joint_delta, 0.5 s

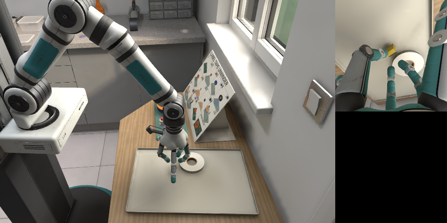R joints 2 33 110 0 36 -21, 557 -14 75, 0 0 -100, 94 33 0, 32, tips 0 -24 146, 111 -36 131, 14 19 147, -14 19 146, -112 -36 130. Torso joints 650. Base. Camera 590 -693 820, -6 79 -60, 100 6 -2

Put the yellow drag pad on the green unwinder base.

R501547498499456490501t500500500i501500498m500501499r500500500l498499498 B500500500
